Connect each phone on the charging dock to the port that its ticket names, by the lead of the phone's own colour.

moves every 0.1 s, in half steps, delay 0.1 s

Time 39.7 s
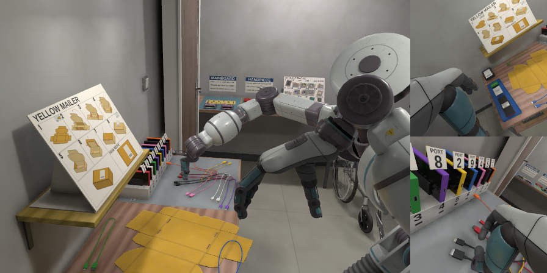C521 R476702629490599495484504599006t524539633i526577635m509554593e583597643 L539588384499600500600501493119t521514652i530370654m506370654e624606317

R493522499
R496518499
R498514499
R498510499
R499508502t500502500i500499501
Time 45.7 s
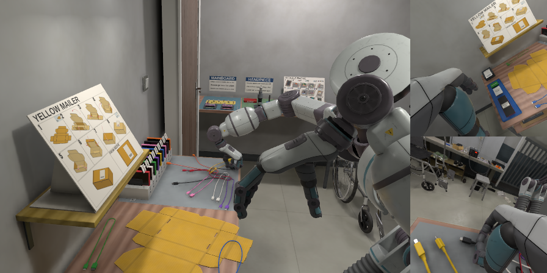C521 R545707669502599515591505459000t524549634i528564636m509556578e615603657 L539588384499600500600501493119t521514652i530370654m506370654e624606317

Rt500489499i498514499m500501510
R500500500t500487500i498515500m500500510
Ri498512502
Rt500496501i499504501m500499504
hold
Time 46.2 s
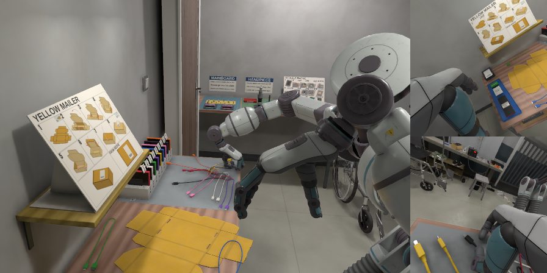C521 R545707669502599515591505458009t524537633i526579635m509555591e615604657 L539588384499600500600501493119t521514652i530370654m506370654e624606317

Ri500499500
hold
hold
hold
R500498500t500502500i500498500
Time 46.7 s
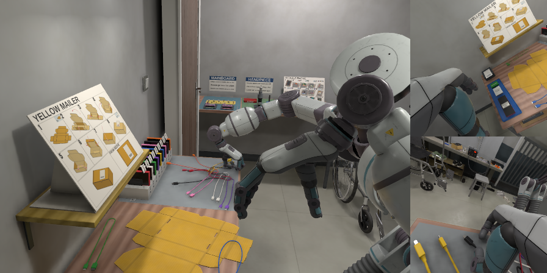C521 R545707669502599515591505458010t524536634i526580635m509554593e615604657 L539588384499600500600501493119t521514652i530370654m506370654e624606317

R500494497t500502499i500498499
R498482493t501507497i501493497m500500497
R495470491t500502500i500499500m499500500
R490462490500494500500t500503499i500497499m500500499
R485464490500486500500t500498501i500502501m500500502
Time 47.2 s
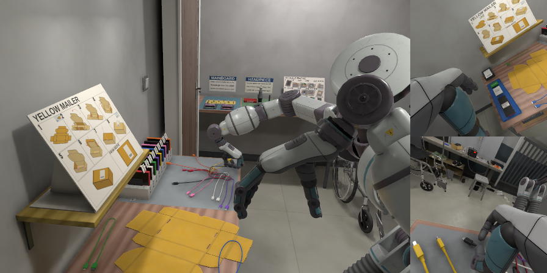C521 R545704668501599515591505458003t525541632i527575634m508554591e616603657 L539588384499600500600501493119t521514652i530370654m506370654e624606317

R477474494501476498500t500498501i500502501m500500501
R470486497501468498500
R467494497503462500500
R465494496503462500500e475492493
R467494497503462500500e475492493
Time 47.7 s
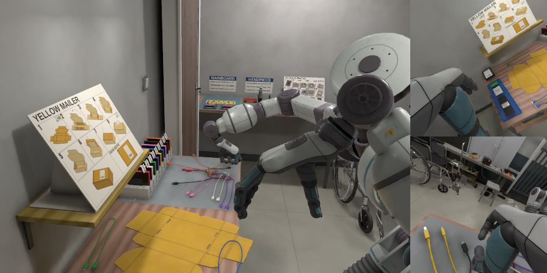C521 R538698666498599515598505480006t524539633i527577635m508554593e613601656 L539588384500600500600501493119t521514652i530370654m506370654e624606317

R466494499503462500500e478492493
R467496497503460500500e479494494
R467494497503462500500
R466494499503462500500
R466492499503462500500
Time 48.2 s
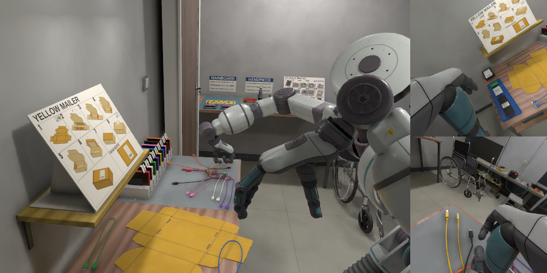C521 R529697665494599515599504515006t524539633i527577635m508554593e607599655 L539588384500600500600500493119t521514652i530370654m506370654e624606317

R467496497504460501500
R467496500503462502500
R466494499503462502500
R466494499502462501500
R466494499502462501500
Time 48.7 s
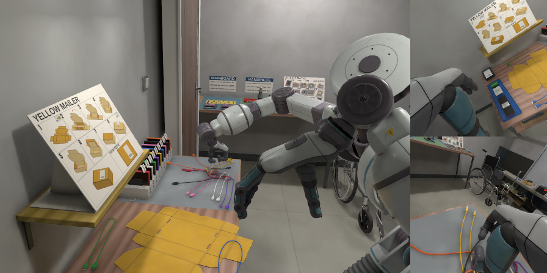C521 R521695665489598514589504545006t524539633i527577635m508554593e605599654 L539588384499600500600501493119t521514652i530370654m506370654e624606317

R466494499503462502500
R467494500503460502500e506490502
R469496501503460502500e506490502
R470500499502462501500
R473506499500462503500
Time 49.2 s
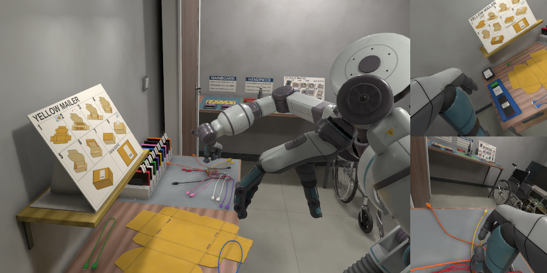C521 R511694665483598511565503576006t524539633i527577635m508554593e606597654 L539588384499600500600501493119t521514652i530370654m506370654e624606317

R476510502502462504500
R478510503502462504500
R477512500502462504500
R477512500500462503500
R477512500500460503500
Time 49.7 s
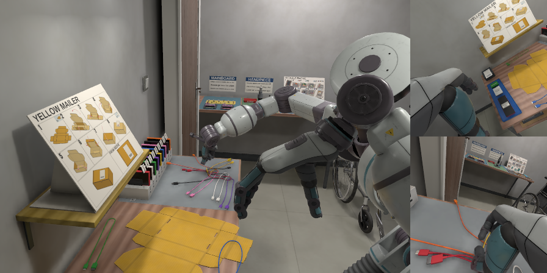C521 R504696664479598505536503593006t524539633i527577635m508554593e609597655 L539588384499600500600501492119t521514652i530370654m506370654e624606317

R477510500500460503500
R479512501502462504500e516498505
R479512501502462504500
R479510501500462503500
R479510501500466503500
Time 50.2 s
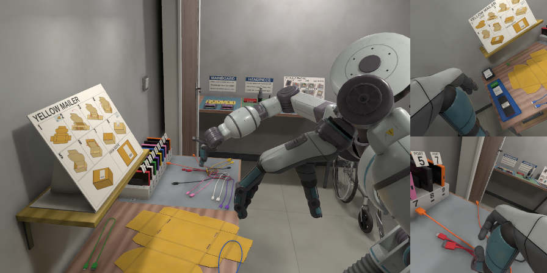C521 R498699664477597498501502600006t524539633i527577635m508554593e613598657 L539588384499600500600501493119t521514652i530370654m506370654e624606317

R483508502499476504500
R490506500499484504500
R496504499
hold
R499500502500500500500
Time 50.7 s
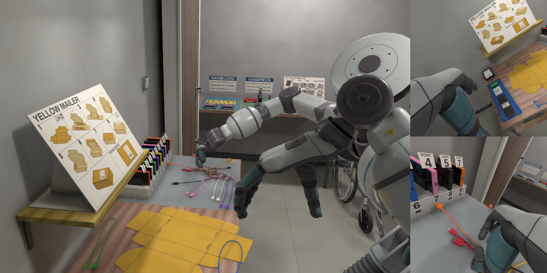C521 R494701664476597494481502598006t524539633i527577635m508554593e616599657 L539588384499600500600501492119t521514652i530370654m506370654e624606317

hold
R500500500
hold
Rt500498500i500502500
R493502499500502500500i499502500
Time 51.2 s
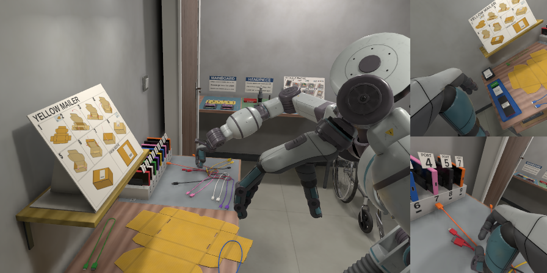C521 R494701664476597494481502598006t524539633i527577635m508554593e616599657 L539588384499600500600501493119t521514652i530370654m506370654e624606317

R485504496500504500500
R471508492500508500500
R462510490500510500500
R457512490500512500500
R461512492500512500500e440498479
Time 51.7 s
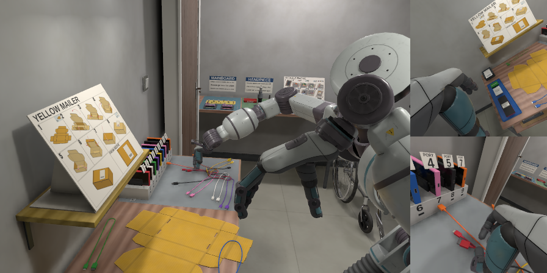C521 R489702662476597495486502599009t524538633i526579635m508554593e609599655 L539587384499600500600501493119t521514652i530370654m506370654e624606317

R469516494500508500500e455500483
R481516495501504498500
R492516494
R496512489
R501508486
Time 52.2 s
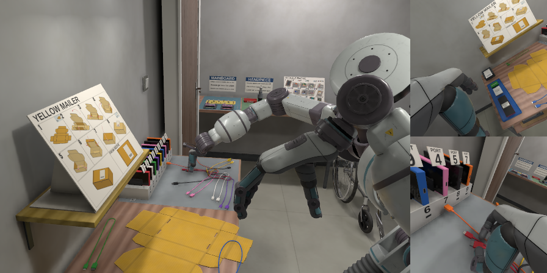C521 R482706661476597496492502600009t524538633i526579635m508554593e599600651 L539588384499600500600501493119t521514652i530370654m506370654e624606317

R503502480
R506500477
R508502476
R512502481
R514502488
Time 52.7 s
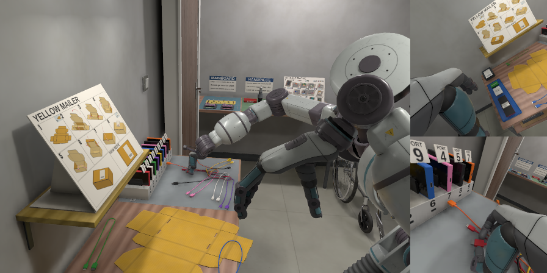C521 R483707656476597497492501600009t524538633i526579635m508554593e598600651 L539588384499600500600501493119t521514652i530370654m506370654e624606317

R517504498
R519506502
R513506503
R506506502
hold
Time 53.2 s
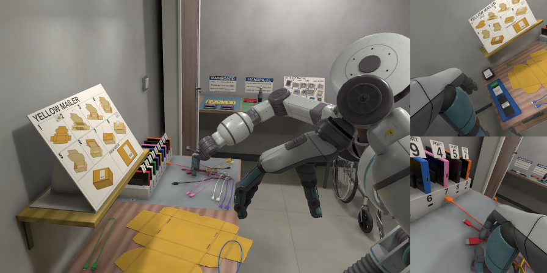C521 R487708655476597497492502600009t524538633i526579635m508554593e601601652 L539588384499600500600501492119t521514652i530370654m506370654e624606317

hold
hold
hold
hold
hold
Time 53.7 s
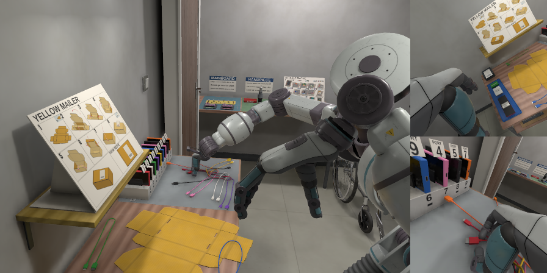C521 R487708655476597496492502600009t524538633i526579635m508554593e601601652 L539588384499600500600501493119t521514652i530370654m506370654e624606317

Rt499499500
hold
hold
R503500502
R506500502499500502500t500499501i500501501
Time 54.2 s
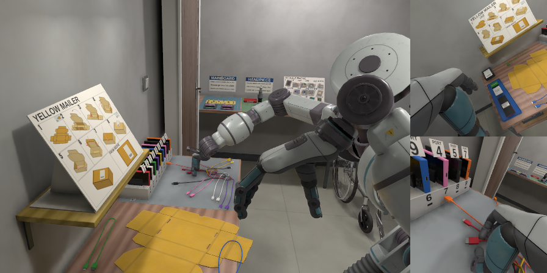C521 R487708655476597497492502600009t524537633i526579635m508554593e601601652 L539588384499600500600501493119t521514652i530370654m506370654e624606317

R506502502
R504504501t500502500i500498500
R502506501t500505500i500495500
R502508501500502500500
R500508500i501495500
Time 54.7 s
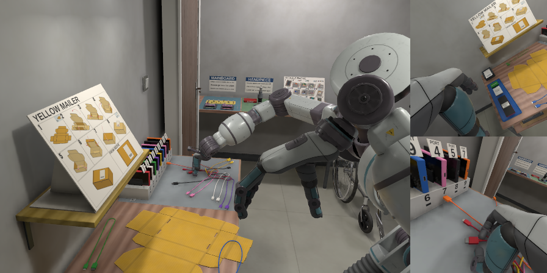C521 R488708655476597496492502600007t524539633i526577635m508554593e603601653 L539588384499600500600501493119t521514652i530370654m506370654e624606317

Rt500502500i501495500
Rt500502500
R500508500t500502500i500495500
Rt500503500i500495500
Rt499500500
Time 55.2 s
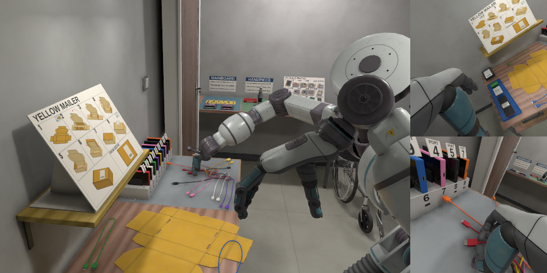C521 R488708655475597497493502600000t525542633i527572635m508554593e602601653 L539588384499600500600501492119t521514652i530370654m506370654e624606317

Rt500498500i501495500
hold
Ri501495500
Ri500495500
R500506497i500495499
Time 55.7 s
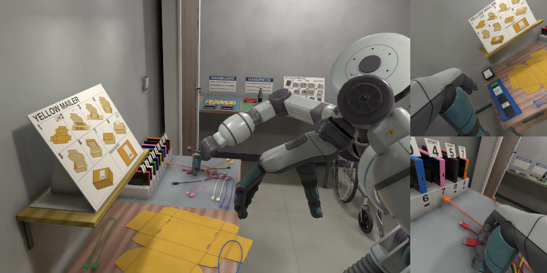C521 R488708656475597497493502600000t525542633i528567635m508554593e603601653 L539588384499600500600501492119t521514652i530370654m506370654e624606317

R498500496t500502500i500499499
R493490492498496499500t501512496i502491494m500500498
R484476485498494499500t502521490i504483488m500499496
R473464469500488497500t503520490i504483489e487480495
R468462450501482496500t502515493i503487492m500500496
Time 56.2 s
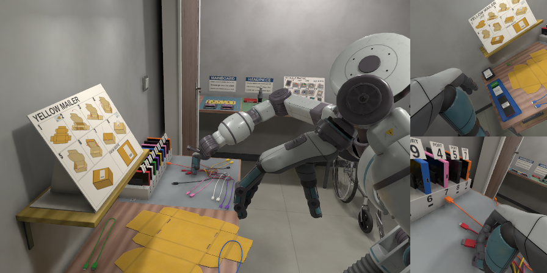C521 R487706654476597495491502600000t525545632i528562634m508554591e602600653 L539588384500600500600501493119t521514652i530370654m506370654e624606317

R471472429501480496500t501512495i502490494m500500496
R481484417501478496500t501513494i502489493m500500496
R494494414501478496500i502488493m500500496
R505502415499478494500t501514493i502487492m500500496e487494495
R516512418499478494500t501515492i502486491m500500496e492496497
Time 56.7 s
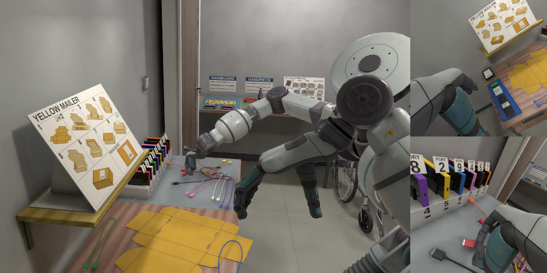C521 R482700636481598493473502596000t525546633i529563635m508554584e597597651 L539588384500600500600500493119t521514652i530370654m506370654e624606317

R519516426499476494500t501517492i502485490e494500498
R516522444498478496500t502517491m500501498e500504500
R508526461498478496500t502518490i504483488e498508499
R494520478498480496500t502520488i504481486m500502498e491500495
R491522485499482494500t502521487i504480485e485500493
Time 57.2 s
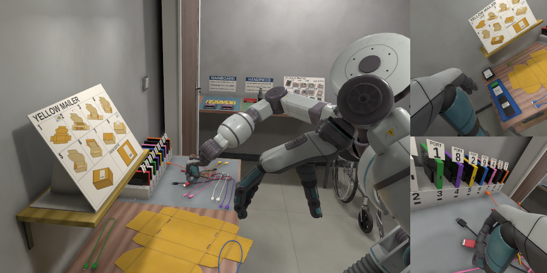C521 R485704619487599489455504589000t525547634i528563635m508555580e596598650 L539587384499600500600501493119t521514652i530370654m506370654e624606317

R489512491500486497500t503522487e492502497
R494504495t503521487
R498504499t501513492i502490491m500499504
Rt500499498i499506498m500500507
Rt499491500i497516500m500499512
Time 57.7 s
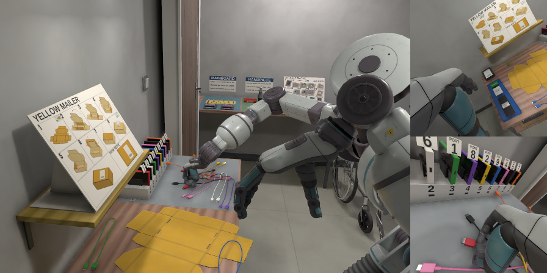C521 R484708617491599488446505584000t525547633i529563635m508556579e594598649 L539588384499600500600501493119t521514652i530370654m506370654e624606317

Rt499489501i497516501m500500508
Rm500501504
Ri499503500m500500503
Rt500499500m500500502
Ri500499500m500499502
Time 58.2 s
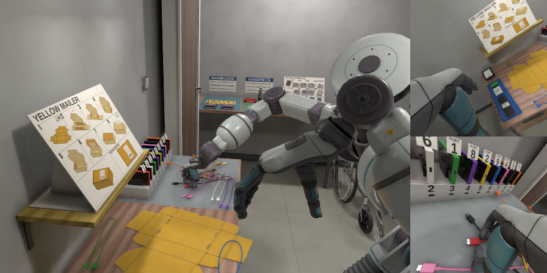C521 R484708617490599488446505584011t524537633i526580635m508555591e594598649 L539588384499600500600501493119t521514652i530370654m506370654e624606317

hold
hold
hold
hold
hold
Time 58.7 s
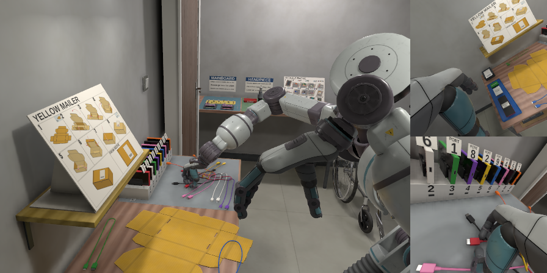C521 R484708617490599488446505584010t524537633i526579635m509554593e594598649 L539588384499600500600501493119t521514652i530370654m506370654e624606317

hold
hold
hold
hold
hold
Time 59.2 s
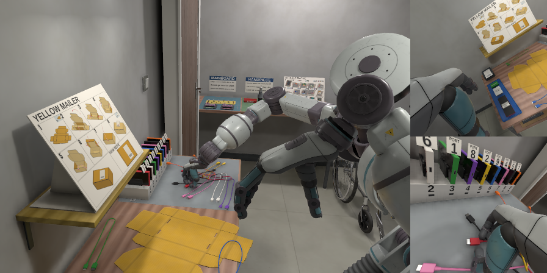C521 R484708617490599488446505584010t524537633i526579635m509554593e594598649 L539588384499600500600501493119t521514652i530370654m506370654e624606317

hold
hold
hold
hold
hold
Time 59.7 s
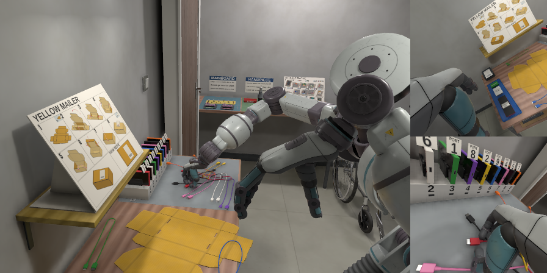C521 R484708617490599488446505584010t524537633i526579635m509554593e594598649 L539588384499600500600501493119t521514652i530370654m506370654e624606317

R500498500t500502500i500498500
R502494501t500502499i500498499
R505484504t501507497i501493497m500500497
R508474506t500502500i500499500m500500501
R507466508500504500500t501503499i501497499m500500499
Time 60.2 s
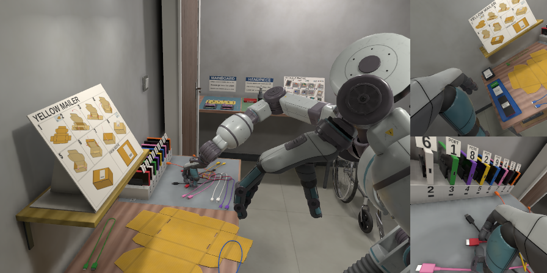C521 R484706617490599488446505584006t524540632i527576634m509554592e595597650 L539588384500600500600501493119t521514652i530370654m506370654e624606317

R503466510499510502500t500498502i500502502m500500502
R493476509500520503500t500498501m500500501
R485490509501528506500i499502501
R480500510501532506500
R480504512501536506500
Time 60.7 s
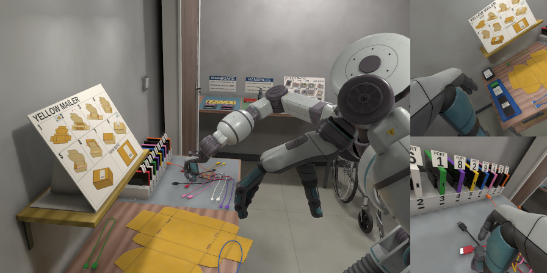C521 R484699620486598489457504590005t524540633i527576635m509554593e595596650 L539587384499600500600501493119t521514652i530370654m506370654e624606317

R479502511501536506500e462502480
R480502510501536506500e459500478
R480502510501534506500
R483504509501530506500
R487504507502522504500
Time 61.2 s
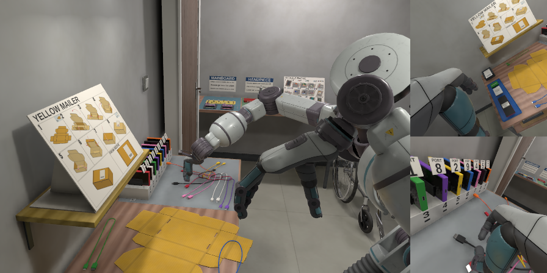C521 R478700622479598494485503599006t524539633i526577635m509554593e586597645 L539588384499600500600501493119t521514652i530370654m506370654e624606317

R491502505500514503500
hold
hold
hold
R496504499503500500500
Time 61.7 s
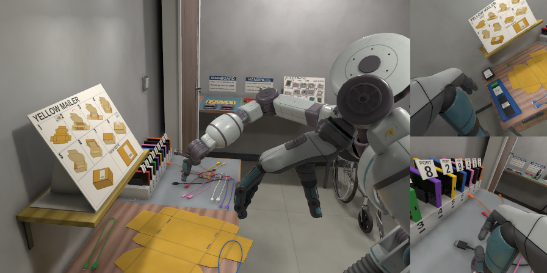C521 R476701624475597497499503600006t524539633i526577635m509554593e583599643 L539588384499600500600501493119t521514652i530370654m506370654e624606317

R488510499
R481516498503500500500
R477520497504500501500
R480522497
R487522497503500500500
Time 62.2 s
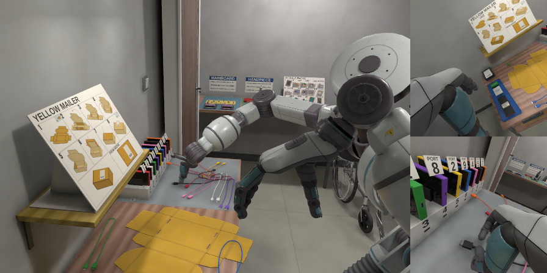C521 R472704623475597500499500600006t524539633i526577635m509554593e579600640 L539588384499600500600501493119t521514652i530370654m506370654e624606317

R494520501
R497516500
R499512502
R500508500t500503500i500499500
R500508500t500506500i501495500
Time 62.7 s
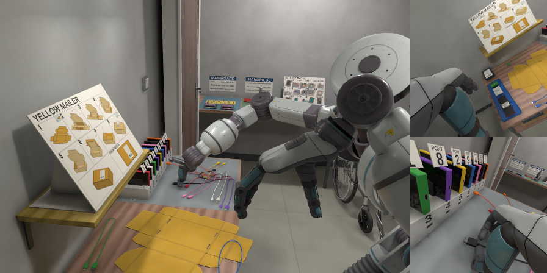C521 R470708623476597501499499600006t524539633i526577635m509554593e576603638 L539588384499600500600501493119t521514652i530370654m506370654e624606317

R500510500
Ri501495500
Rt500501499i500497498m500500499
Rt501510494i502488493m500500497
Rt503519489i504481488m500499496
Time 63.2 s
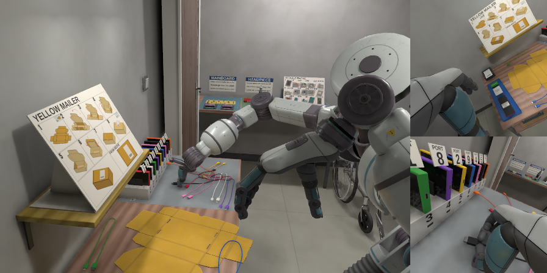C521 R470709623475597501499499600000t524544632i527572635m509554592e576603638 L539588384499600501600501493119t521514652i530370654m506370654e624606317

R500508503t503523487i505478486m500500496
Rt503524488i505477486m500500496
R500506503m500500496
R500504503t503524487m500500496
R501498508m500500496
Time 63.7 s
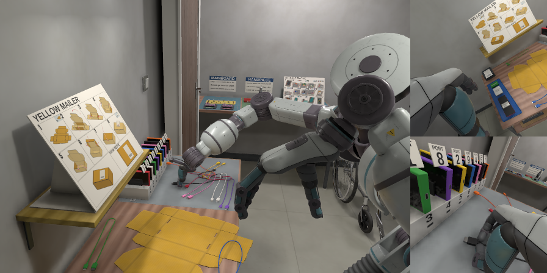C521 R470708623475597501499499600000t524544633i527572636m509554586e576603638 L539588384499600501600501493119t521514652i530370654m506370654e624606317

R502490520
R502482540499504502500i505476484m500500496e514488511
R498476557498508503500t504519489i505478485e516486512
R486470570499510504500t503514492i504481487m500500496
R475470574499510504500t503513494i504483490m500501497
